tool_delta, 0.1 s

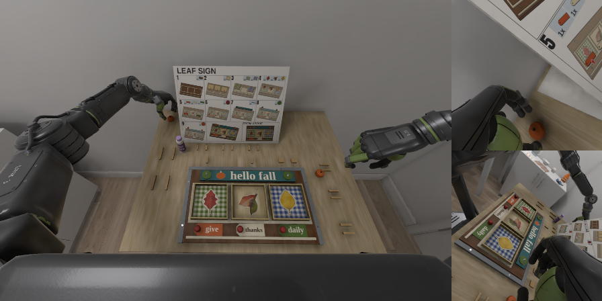R 361 408 218, 0 100 0, -100 0 1, 24, tips 16 20 107, 16 74 108, 6 43 74, -10 40 66, -21 39 60. L -261 554 579, 0 100 -1, -51 -1 -86, 46, tips 15 -16 124, 24 -77 125, 6 -78 125, -10 -40 66, -22 -40 60. Base. Head 0 56. Camera 1404, 0 83 56, 100 0 0

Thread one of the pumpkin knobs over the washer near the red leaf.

R501501499t500500500i500500500m500500500r500500500l500500500 L498498503501499499501t500500500i500501500m500501500r500500500l500500500 E501500
